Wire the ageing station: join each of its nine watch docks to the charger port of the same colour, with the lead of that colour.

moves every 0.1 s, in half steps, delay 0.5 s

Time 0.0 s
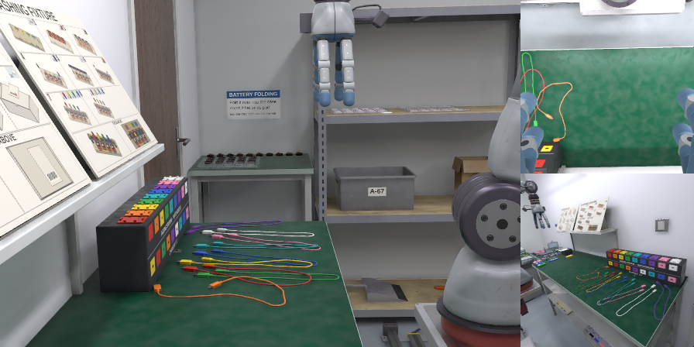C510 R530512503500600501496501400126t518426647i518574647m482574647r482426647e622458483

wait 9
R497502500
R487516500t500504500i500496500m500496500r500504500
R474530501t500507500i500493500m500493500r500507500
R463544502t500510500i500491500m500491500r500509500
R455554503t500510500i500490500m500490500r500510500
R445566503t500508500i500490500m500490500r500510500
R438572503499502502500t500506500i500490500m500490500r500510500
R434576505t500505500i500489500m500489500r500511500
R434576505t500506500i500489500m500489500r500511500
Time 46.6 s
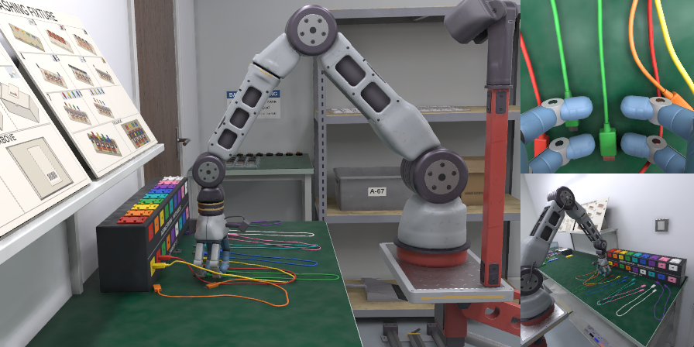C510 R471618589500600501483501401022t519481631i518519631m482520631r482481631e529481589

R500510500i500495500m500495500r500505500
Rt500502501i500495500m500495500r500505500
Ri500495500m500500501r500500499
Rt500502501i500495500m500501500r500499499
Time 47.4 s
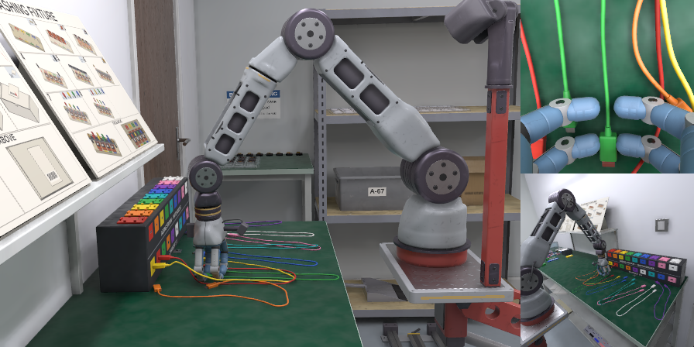C510 R471620589504600507485507401010t519487629i518513631m482515630r482486631e526483586

Rt500503501i500495500
R502508501t500504500i500494499
Rt500502498i500493496m500495499r500505498
Rt500510492i500483487m500484491r500516491
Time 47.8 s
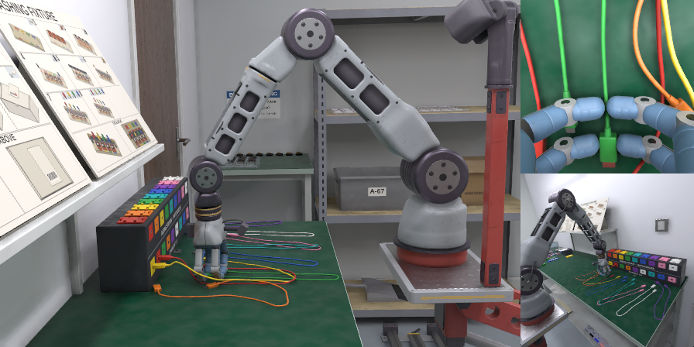C510 R471620589504600507485507401000t519491630i518507631m482516629r482485630e526483587

Rt500516488i500474478m500476484r500524484
Rt500518487i500472476m500475482r500525482
hold
Rt500517487
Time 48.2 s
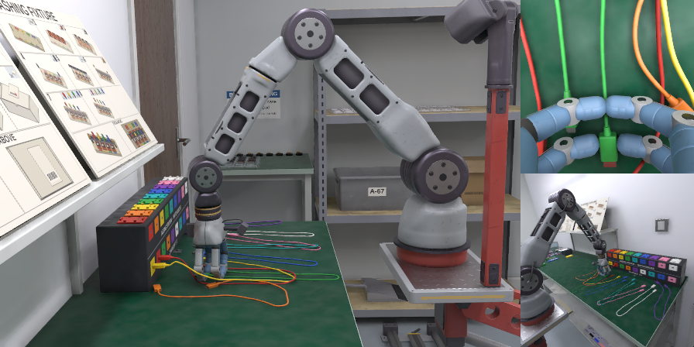C510 R471620589504600507485507401000t519492631i518506632m482516630r482484630e526483587

Rr500526482
hold
hold
hold
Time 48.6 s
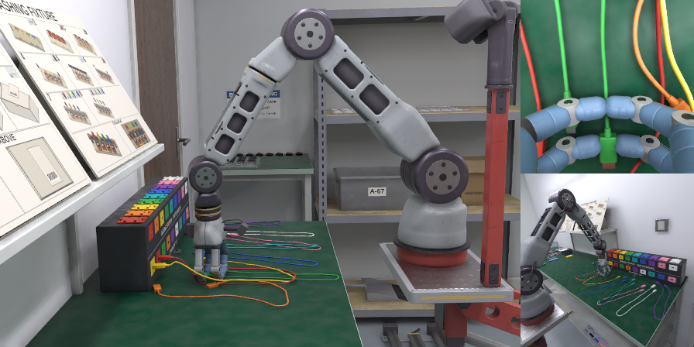C510 R471620589504600507485507401000t519493630i518506631m482514629r482487629e526483587

hold
hold
hold
hold
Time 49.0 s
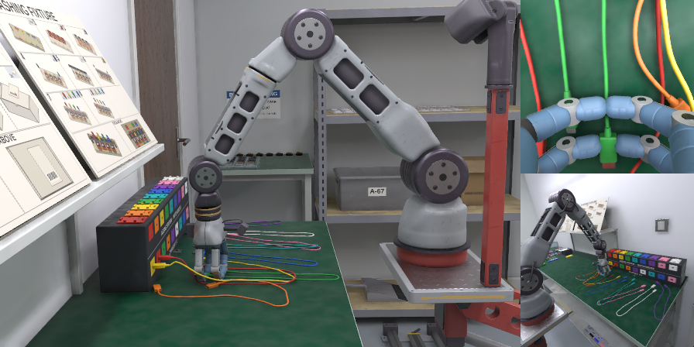C510 R471620589504600507485507401000t519493630i518506631m482514629r482487629e526483587

hold
R510494500
R518478499
R514454498499498502500i500472475m500474482
R505442504499496502500t500518486
R488442526496494502500
R471454551496492502500
R458472569496490502500
R454488573496490502500
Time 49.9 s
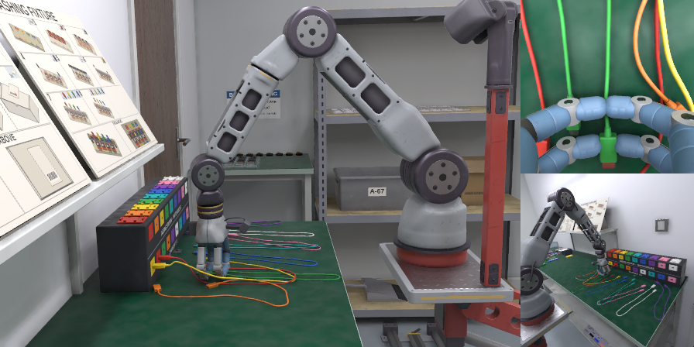C510 R473618589504600507485507401000t519493630i518505631m482514629r482487629e529481587

R458502566496492502500
R461508551498492503500
R469520531
R476526515
